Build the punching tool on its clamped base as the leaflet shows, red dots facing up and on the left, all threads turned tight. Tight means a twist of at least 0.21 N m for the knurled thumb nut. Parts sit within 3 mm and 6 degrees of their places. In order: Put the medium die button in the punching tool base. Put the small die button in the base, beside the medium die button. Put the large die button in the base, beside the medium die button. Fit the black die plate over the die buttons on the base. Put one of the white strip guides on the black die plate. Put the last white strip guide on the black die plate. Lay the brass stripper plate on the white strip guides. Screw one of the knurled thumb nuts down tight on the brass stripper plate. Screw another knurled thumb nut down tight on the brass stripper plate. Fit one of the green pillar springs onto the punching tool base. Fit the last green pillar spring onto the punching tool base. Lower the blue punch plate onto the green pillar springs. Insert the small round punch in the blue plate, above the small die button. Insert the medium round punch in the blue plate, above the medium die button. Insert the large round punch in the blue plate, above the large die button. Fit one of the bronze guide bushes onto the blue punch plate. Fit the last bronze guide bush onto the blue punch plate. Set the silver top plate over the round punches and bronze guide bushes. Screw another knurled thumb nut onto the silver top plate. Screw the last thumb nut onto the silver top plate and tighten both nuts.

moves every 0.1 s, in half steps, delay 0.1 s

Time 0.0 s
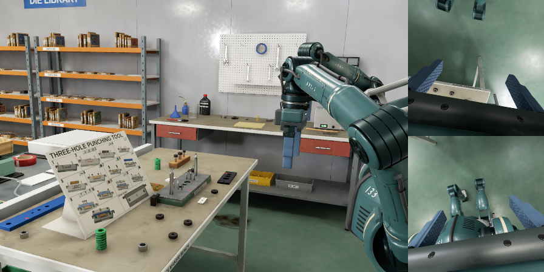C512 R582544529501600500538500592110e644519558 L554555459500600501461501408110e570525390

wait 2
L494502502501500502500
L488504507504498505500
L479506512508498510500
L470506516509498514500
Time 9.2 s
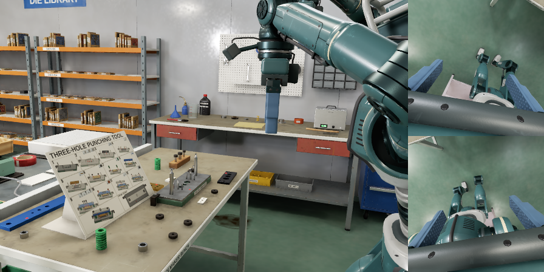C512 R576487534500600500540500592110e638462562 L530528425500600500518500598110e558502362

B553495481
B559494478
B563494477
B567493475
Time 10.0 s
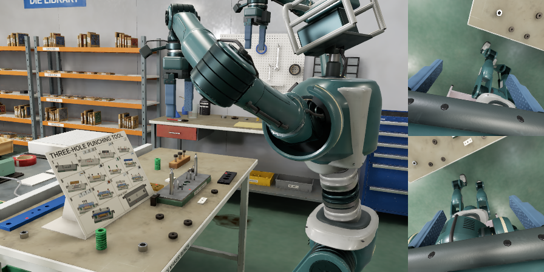C512 R541487568500600500552500586110e607462588 L482528466500600500530500595110e502502400

B570493474
B567493475
B563493477
B557494479
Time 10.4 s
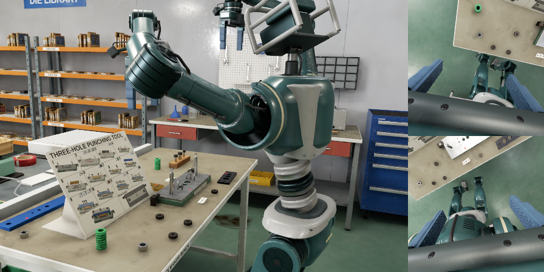C512 R523487591501600500558500581110e591462605 L456528493500600500537500593110e471502426

B552495481
B546496483
B539497486
B530497489
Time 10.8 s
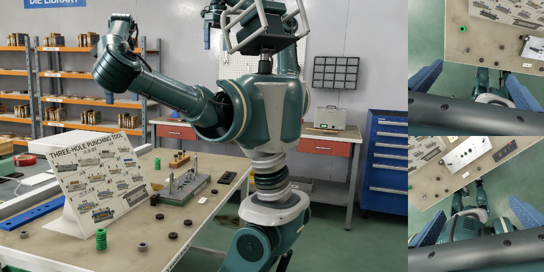C512 R511487608500600499563500578110e579462619 L439528515500600500543500590110e450502447

B522498492
B513499495
hold
hold
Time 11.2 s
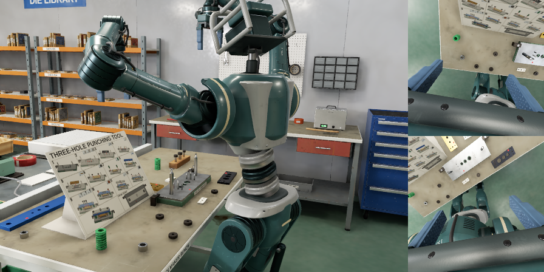C512 R506487617501600499565500576110e574462625 L431528525500600500545500589110e441502456

hold
hold
hold
hold
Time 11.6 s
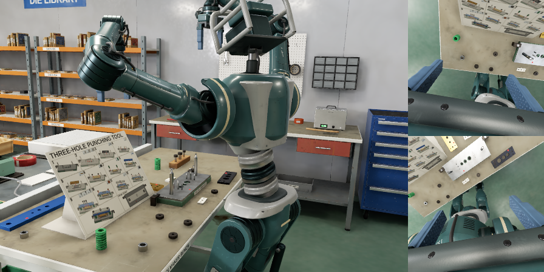C512 R506486616500600500565500576110e574462625 L431527525500600500545500589110e441502456

hold
R498520511500502500460e498514524 L479512495500504500460e491518499
R495546527500506500460e503524542 L455526489500508500460e487532499
R489574545500510500460 L426542485499514498460
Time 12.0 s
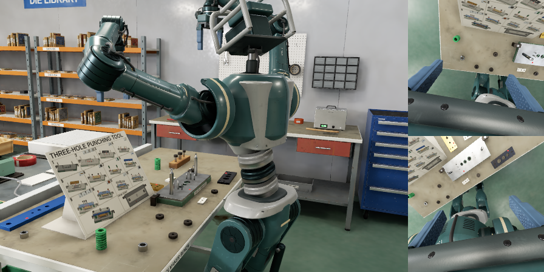C512 R506488617500600500565500576105e574463627 L430528524499600500546500589110e440503456

R489592556500512500460e508542559 L407552480500518500460
R491606561500514500460 L394560474500520500460
R489612566500514500462 L389564474500520500461
R489614566500514500500e506542545 L388566474500520500500
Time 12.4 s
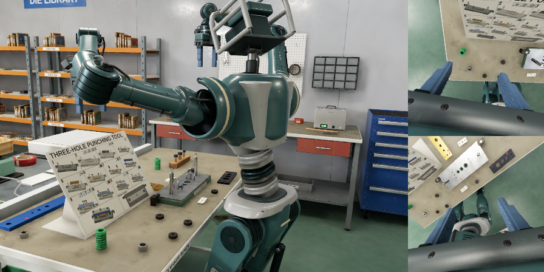C512 R504506627500600500571500570069e575471638 L412538520500600500556500583074e438511455

R488612564500514500500e503548546 L388566474501522502500
R489612566500514500500e498556550 L388568474501522502500
R489612566500514500500e496554544 L390570476501520502500
R489612566500514500500 L395576476499520503500
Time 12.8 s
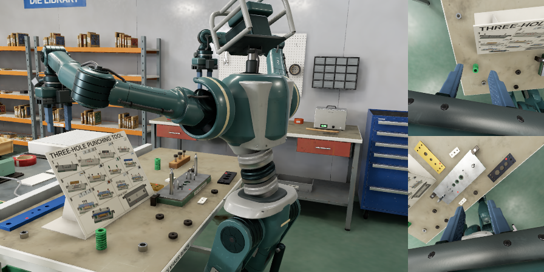C512 R502530641501600499578500562040e576482649 L388552515501600500568499574044e435513458

R489612566501514502500e492560540 L399582476499520503500e471520541
R489612566503514501500e489564538 L411594480501518502500
R489612566502516499500e486568535 L425606484501514502500
R489614566500516500500 L449616489501510502500
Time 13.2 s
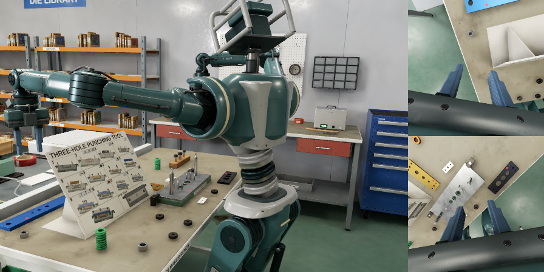C512 R499554655501600499584500554040e574494657 L368570510501600500577499564044e429516467

R488612564501514502500 L473622495
R489612566501514502500e478562521 L489628500501502502500
R489610566500514500500e473564519 L496630501
R489614566500514500500 L501632502
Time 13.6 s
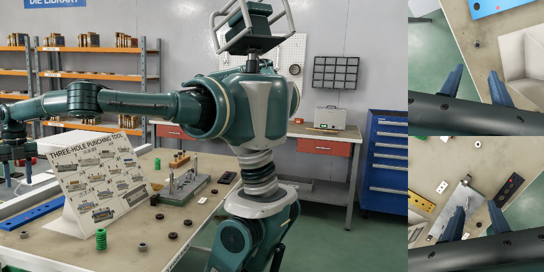C512 R497578669500600499590500545040e569507662 L360595508501600500580500560044e425524474

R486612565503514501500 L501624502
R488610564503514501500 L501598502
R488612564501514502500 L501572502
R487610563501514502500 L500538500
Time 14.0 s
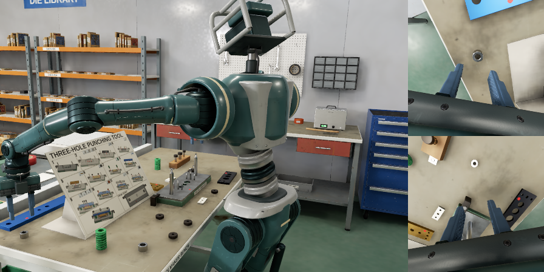C512 R495602682501600499594499535040e562520665 L360620508500600500580500560044e422534480

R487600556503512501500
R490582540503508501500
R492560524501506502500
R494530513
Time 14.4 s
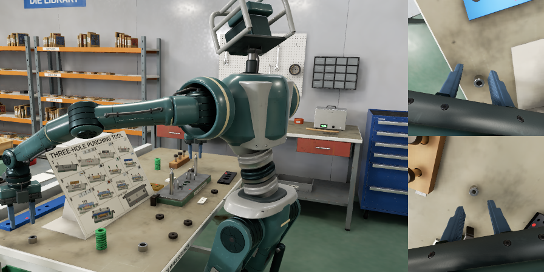C512 R493623694501600499596499527040e552534663 L360625508500600500580500560044e422537482

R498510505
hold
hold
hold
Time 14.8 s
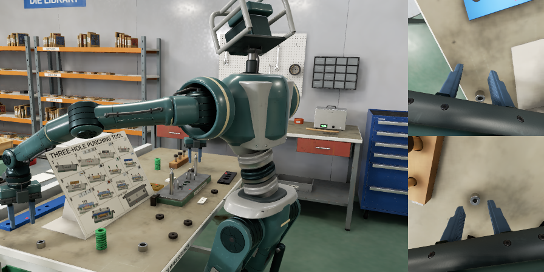C512 R492627695500600499597500525040e550538663 L360625508500600500580500560044e422537482

hold
L507486497500502500500
L517476489500504500500
L539478474500508500500
L558488461499512498500
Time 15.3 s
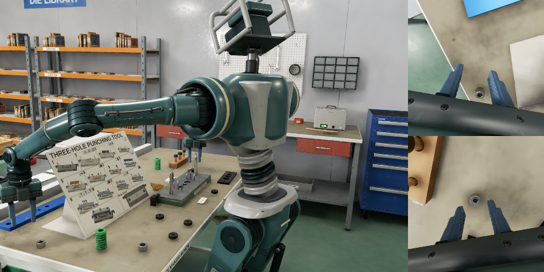C512 R492627695500600499597500525040e550537663 L362622508500600500581500559044e423534478

L568500455502514499500
L568512455502512499500
L552524467499510498500
L529528480499506498500
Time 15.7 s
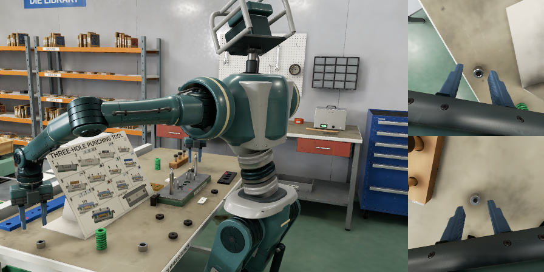C512 R492627695500600499597500525040e550537663 L375622499499600500585500552044e430532462

L512520493
hold
hold
hold
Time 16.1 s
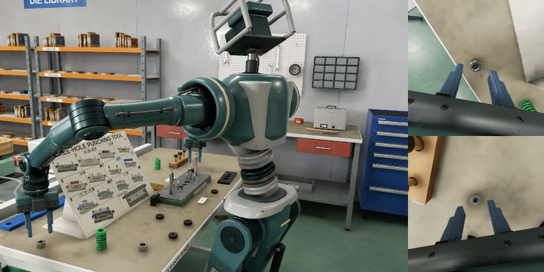C512 R492627695500600499597500525040e550537663 L379626496500600500587500550044e432532459

L499520498
L500538496
L500540496e492518514
L500530500e497520508
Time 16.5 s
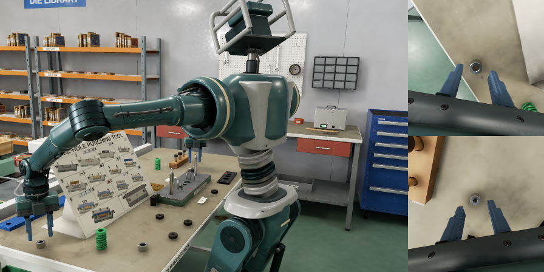C512 R492627695500600499597500525040e550537663 L379630496500600500587500550044e431533461

L500516500
R500500500 L500506500
hold
hold
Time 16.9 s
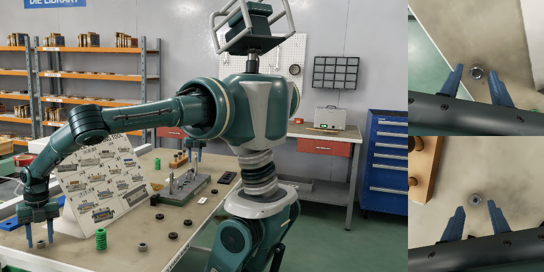C512 R492627695500600499597500525040e550537663 L379634496500600500587500550044e430536462

L500500500500500500460
L500500500500500500460
L500500500500500500461
hold
hold
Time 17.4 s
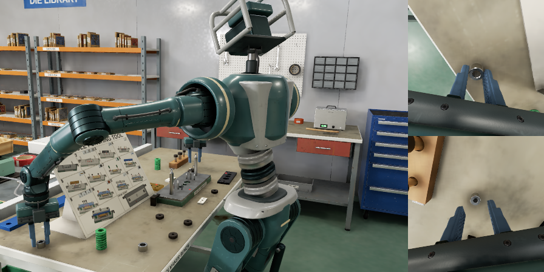C512 R492627695500600499597500525040e550538663 L379634496500600500587500550023e430536462

hold
L500494500
L500480500
L500456500
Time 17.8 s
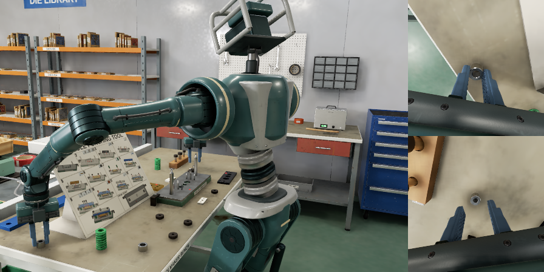C512 R492627695500600499597500525040e550538663 L379633496500600500587500550022e430536462

L500426500
L498398501
L498378501
L498370501
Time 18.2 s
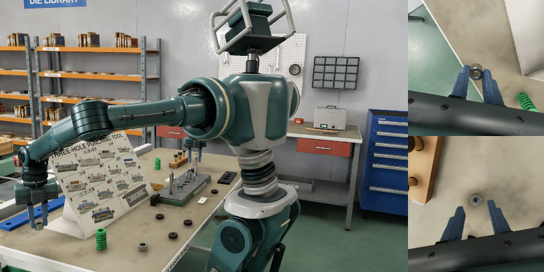C512 R492627695500600499597500525040e550538663 L379616496500600500587500550022e434532456

L500366500
L504378505
L511398513499504498500
L527420532500508500500
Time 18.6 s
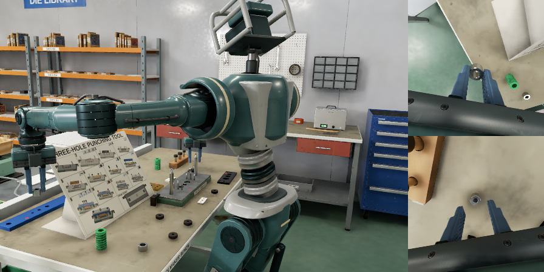C512 R492627695500600499597500525040e550538663 L379590496500600501587500549022e439530450

L548442559500512500500
L567464579500516500500
L579482594499520498500
Re500498500 L585498598499520498500e480484525
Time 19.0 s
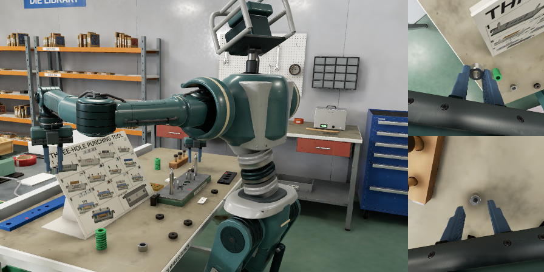C512 R492627695500600499597500525040e550538663 L388579507499600500591500542022e438529451

L587506600499522498500e473482536
L585512598502520499500e470484544
L587518600502520499500e466482556
L585520598502520499500e463482566
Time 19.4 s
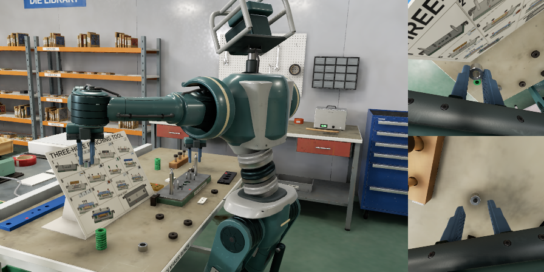C512 R492627695500600499597500525040e550537663 L408580530500600500596500526022e433526458

L585520598502522499500
L585522600501522497500
L585522598502520499500
L582522597502520499500
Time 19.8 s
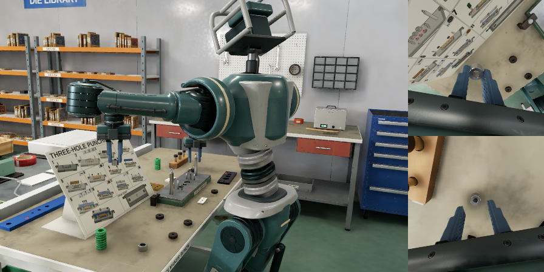C512 R492627695500600500597500525040e550537663 L426585551500600500599500511022e425522474

L585522598502522499500e478490617
L585520600500522500500e486490627
L585520598500520500500e497500632
L582522597502520499500e507506626
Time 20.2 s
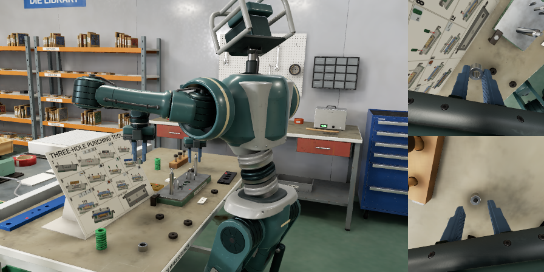C512 R492627695500600499597500525040e550538663 L444589572500600499600500496022e420521499

L583524599502520499500e518512626
L583528599502520499500e531514627
L583532599502520499500
L579540594502520499500
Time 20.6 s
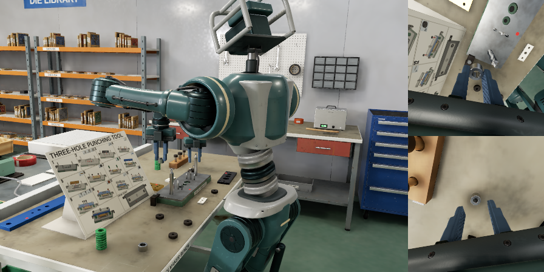C512 R492627695500600499597500525040e550537663 L462595592501600499598499481022e424523526

L576546593502520499500
L571560584501518502500
L559574572501516502500
L541582551502512499500
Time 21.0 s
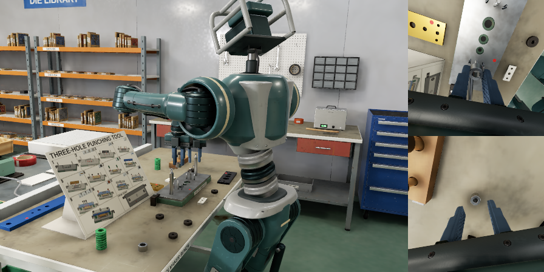C512 R492627695500600499597500525040e550537663 L478606611500600499595500468022e435530549

L518588525
L503578507
L498558501
L498532501
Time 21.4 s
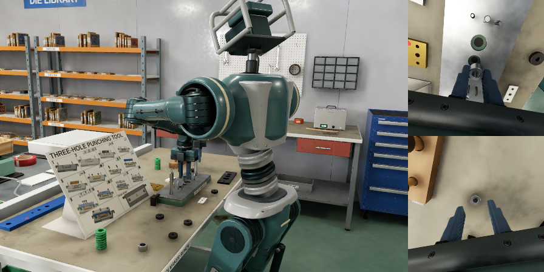C512 R492627695500600499597500525040e550537663 L482623616501600500594499465022e443541557

L497514499
hold
hold
hold
L498498507501500502500
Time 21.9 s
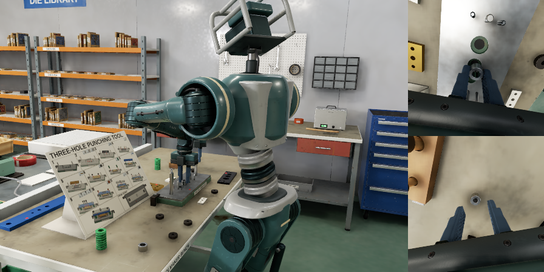C512 R492627695500600499597500525040e550537663 L482626616501600500594499465022e444544557

L496498512
hold
L497500503
hold
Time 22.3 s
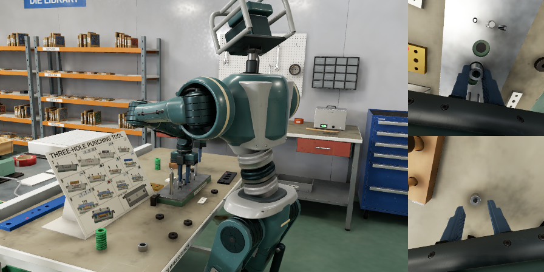C512 R492627695500600499597500525040e550537663 L481625617500600500594500465022e445544557

L500500500
hold
hold
R499516503
R498534507 L502500499
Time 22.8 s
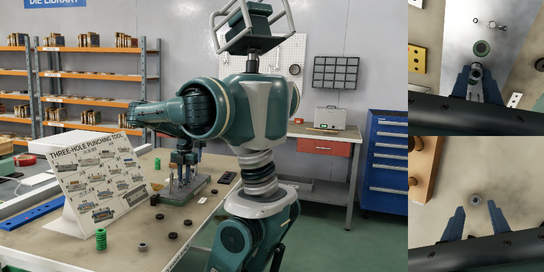C512 R492627695500600500597500525040e550537663 L481625617500600500594500465022e445544557

R500538504 L502504499
R501528502 L500508500
R500514500 L500508500
L500506500
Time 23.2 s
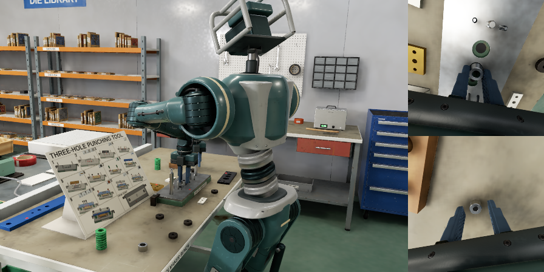C512 R492634696500600499597500525040e547542661 L481626617500600500594500465022e445544557

L500510500
L500512500
L500510500
R500500500
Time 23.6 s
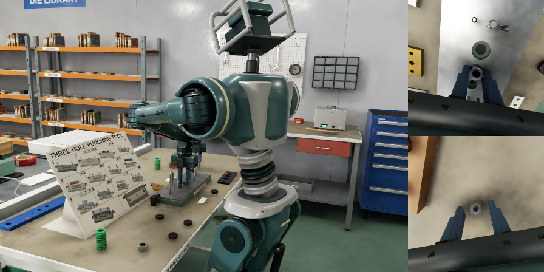C512 R492634696500600499597500525040e547543661 L481628617500600500594500465022e445545558

hold
hold
R500502500500500500460 L500502500500500500512
hold
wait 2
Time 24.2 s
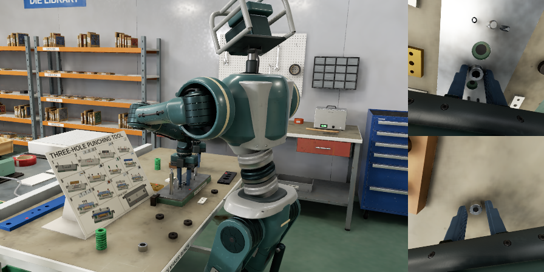C512 R492635696500600500597500525027e547543661 L481629617500600500594500465034e445546558

L500500500
hold
R500492500 L500486500
R503482497 L500460500
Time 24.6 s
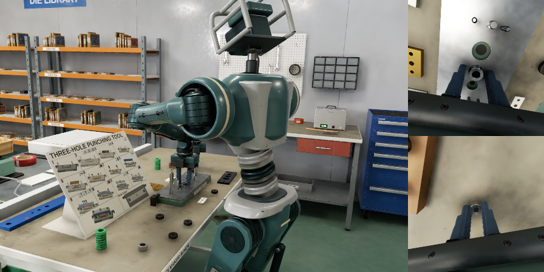C512 R492635696500600500597500525018e547543661 L481629617500600500594500465034e445546558

R511466489e521460511 L495432491
R525446476e544444520 L486412475
R543432460499500498500e572438522 L470408449
R556422444e596446517 L456412423
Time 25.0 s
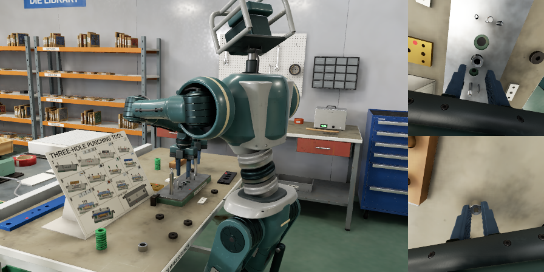C512 R494628694500600500597500525018e552535663 L480616615500600500594500465034e441538555

R563416435 L447420405
R566416432 L442432394
R568418431 L440442388e448450385
R570420431 L438448387e457456375
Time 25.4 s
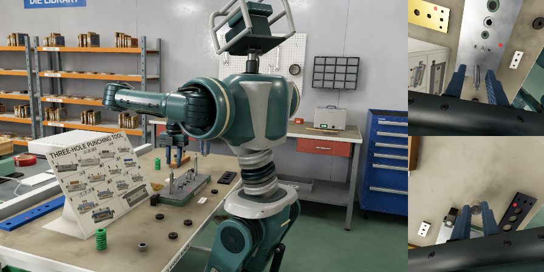C512 R507611681500600500597500526018e573524666 L470599597500600501593501464034e428526537

R572418430 L436452383
R570418431 L435456381
R568418431497500499500 L436460383
R570418431 L434460384
